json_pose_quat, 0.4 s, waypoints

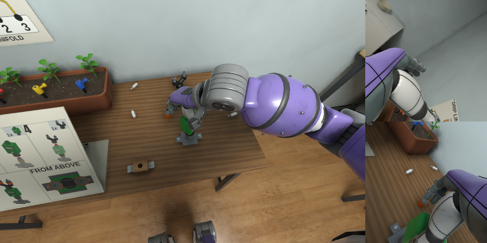R 417 -74 151, 0 0 -100, 86 51 0, 76, tips 16 -2 124, 21 90 125, 4 89 125, -13 91 122. L 352 397 668, 95 30 -11, 32 -93 20, 96, tips 15 12 123, 21 -106 124, 4 -106 125, -13 -107 122. Base. Head -13 58. Camera 153 -15 561, 52 -12 -85, -22 -97 0
{"right": {"position": [0.417, -0.074, 0.151], "rotation": [0.003, -0.497, -0.868, -0.001], "gripper": 0.076, "thumb": [0.016, -0.002, 0.124], "index": [0.021, 0.090, 0.125], "middle": [0.004, 0.089, 0.125], "ring": [-0.013, 0.091, 0.122]}, "left": {"position": [0.352, 0.397, 0.668], "rotation": [0.034, -0.721, -0.190, -0.665], "gripper": 0.096, "thumb": [0.015, 0.012, 0.123], "index": [0.021, -0.106, 0.124], "middle": [0.004, -0.106, 0.125], "ring": [-0.013, -0.107, 0.122]}, "base": [0.000, 0.000, 0.000], "head": [-0.226, 1.011]}

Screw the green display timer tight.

{"right": {"position": [0.417, -0.101, 0.144], "rotation": [0.000, -0.451, -0.893, 0.003], "gripper": 0.068, "thumb": [0.015, -0.001, 0.124], "index": [0.021, 0.080, 0.125], "middle": [0.004, 0.080, 0.125], "ring": [-0.013, 0.083, 0.122]}, "left": {"position": [0.351, 0.397, 0.668]}}
